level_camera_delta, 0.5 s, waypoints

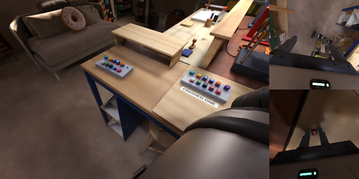R 586 414 300, 0 100 0, 7 0 -100, 31. L -422 120 -64, 0 100 0, 62 0 78, 110. Base. Head -34 49. Camera 435, 0 75 66, 100 0 0

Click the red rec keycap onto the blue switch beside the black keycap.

R500491499500500500477 L500500500 B500500500
